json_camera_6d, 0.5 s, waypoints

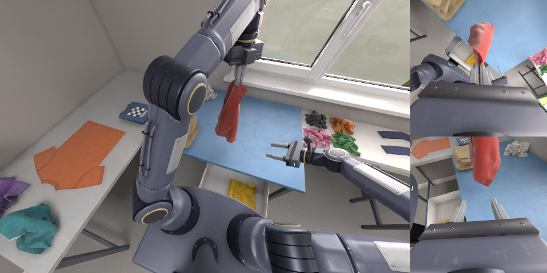R 315 63 649, -70 -10 70, 56 -69 46, 58. L 122 -201 498, 4 64 77, 93 -31 20, 2. Base. Camera 1555, 0 -56 -83
{"right": {"position": [0.315, 0.063, 0.649], "rotation": [-0.436, -0.721, -0.539, 0.561, -0.686, 0.464], "gripper": 0.058}, "left": {"position": [0.122, -0.201, 0.498], "rotation": [-0.365, -0.709, 0.604, 0.930, -0.308, 0.201], "gripper": 0.002}, "base": [0.000, 0.000, 0.000]}

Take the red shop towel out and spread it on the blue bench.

{"right": {"position": [0.303, 0.063, 0.646], "rotation": [-0.381, -0.722, -0.578, 0.586, -0.672, 0.454], "gripper": 0.058}, "left": {"position": [0.124, -0.203, 0.501], "rotation": [-0.504, -0.651, 0.568, 0.860, -0.441, 0.258], "gripper": 0.000}, "base": [0.000, 0.000, 0.000]}
